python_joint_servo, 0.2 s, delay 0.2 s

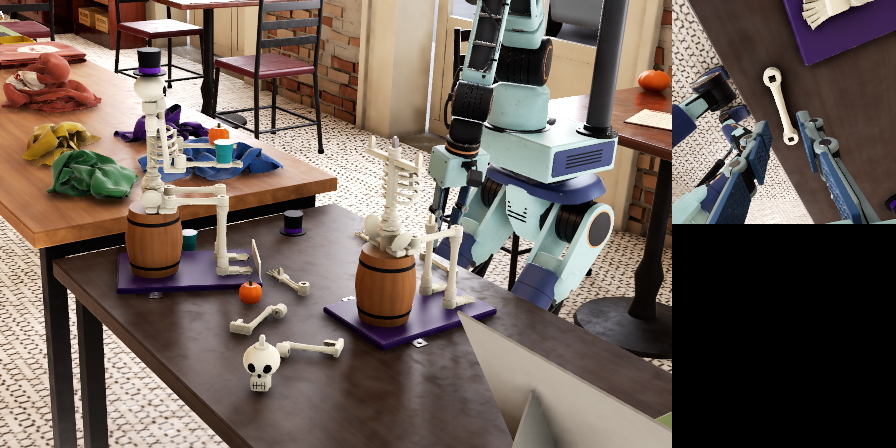R joints -30 31 0 123 -15 33 -40, 369 151 77, -2 -18 -98, 99 -12 0, 33. Torso joints 309. Base. Camera 1569 1392 741, -56 -75 -36, -81 59 4
arm.servo_j([-0.532, 0.549, -0.006, 2.145, -0.263, 0.573, -0.692])
arm.gripper.move(0.033)
torso.move(0.309)
base.move(0.000, 0.000, 0.000)

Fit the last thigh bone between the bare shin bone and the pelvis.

arm.servo_j([-0.528, 0.561, -0.006, 2.149, -0.264, 0.553, -0.695])
